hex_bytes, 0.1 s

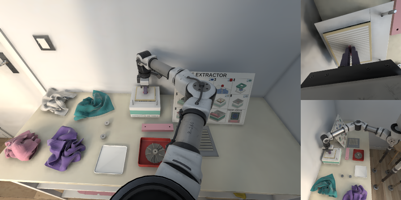R -30 560 620, 0 100 0, -1 0 -100, 7. Base. Head 2 46. Camera 675, 0 72 70, 100 0 0

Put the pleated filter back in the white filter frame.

80980380F800800800FF9800800800800800
